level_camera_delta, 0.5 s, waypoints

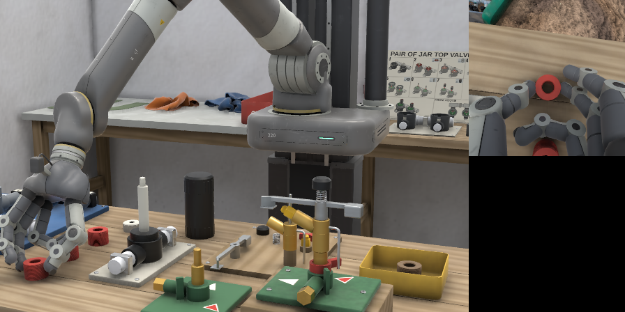R -340 423 1170, -19 81 -56, -95 0 32, 34, tips 0 -28 176, 30 32 178, 0 29 181, -30 -25 119. Camera 456, 0 21 98, 100 1 0

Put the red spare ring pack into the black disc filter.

R526365509500499500486t500509498i500500501m500489497r500500500
